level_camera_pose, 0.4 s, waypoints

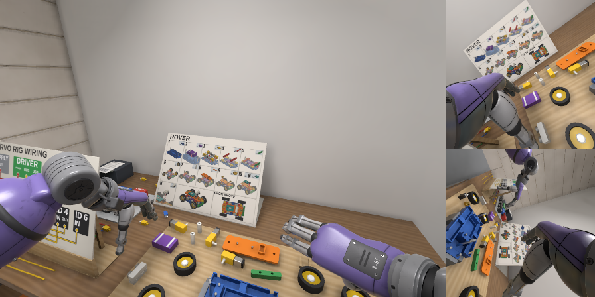R 167 306 280, 6 70 71, -82 -37 43, 96, tips 15 -12 123, 21 106 124, 4 106 125, -13 107 122. L -206 360 401, 0 100 -1, -32 -1 -95, 96, tips 15 12 123, 21 -106 124, 4 -106 125, -13 -107 122. Base. Head 19 20. Camera 1304, 0 34 94, 100 0 0
R542577320506570571418463543096t500500500i500500500m500500500r500500500 L448590350500600499468499405096t500500500i500500500m500500500r500500500 B500500500 E500500

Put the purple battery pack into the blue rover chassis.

R552590315513586549437469571096
